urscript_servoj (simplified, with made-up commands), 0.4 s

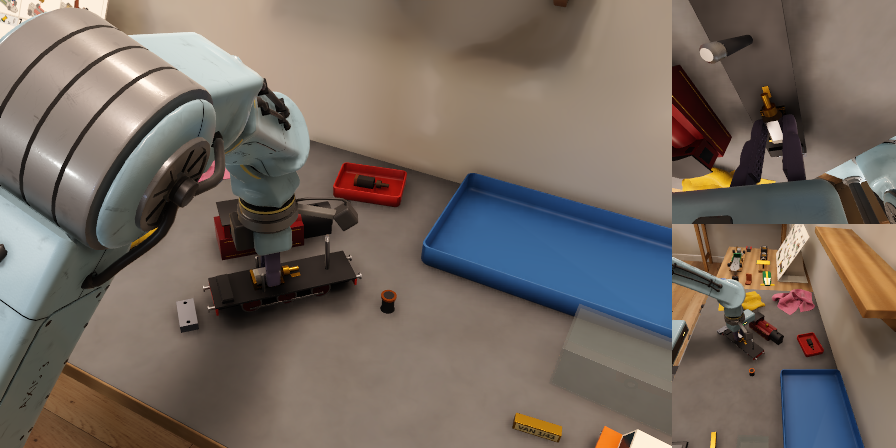R joints 45 30 53 110 -47 64 -132, 508 -50 51, 0 0 -100, -68 -73 1, 19. Torso joints 357. Base. Camera 56 -373 563, 70 36 -62, 47 -88 2
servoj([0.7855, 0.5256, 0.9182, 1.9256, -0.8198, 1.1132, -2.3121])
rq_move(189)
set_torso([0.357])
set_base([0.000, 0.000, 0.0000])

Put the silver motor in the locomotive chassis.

servoj([0.7821, 0.5315, 0.9135, 1.9310, -0.8232, 1.1012, -2.3031])
rq_move(136)
